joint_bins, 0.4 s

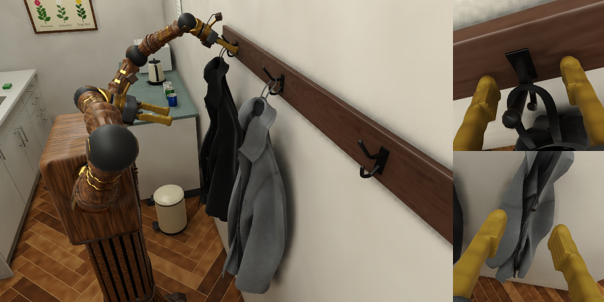R joints 157 40 105 142 -80 -100 103, 273 -131 1601, 93 0 -38, 0 -100 0, 46. L joints 137 43 82 80 83 71 39, 613 280 1673, 86 0 -51, 0 -100 0, 65. Torso joints 678. Camera 213 -944 2003, 24 80 -55, 96 -30 0

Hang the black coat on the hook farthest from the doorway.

129 128 129 128 129 128 129 117 128 129 128 130 128 128 130 212 128
